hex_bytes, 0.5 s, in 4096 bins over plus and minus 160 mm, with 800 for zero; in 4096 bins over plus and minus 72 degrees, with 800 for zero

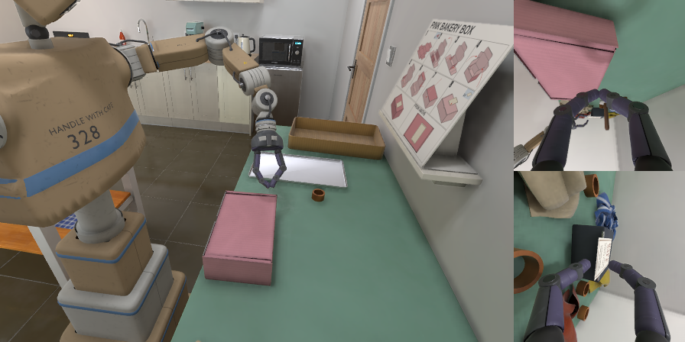R 10 488 -51, 94 32 8, 32 -95 3, 26, tips 0 -22 146, 0 21 147. L 48 427 640, 9 79 -61, 99 0 14, 0, tips 0 7 145, 0 -7 146. Base. Camera 573, 1 52 86, 100 -2 0

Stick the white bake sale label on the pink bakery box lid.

7FD7FC8F58027F9806EFC80086D8008007A1800800800800800800800FFF800800800800800800800800800
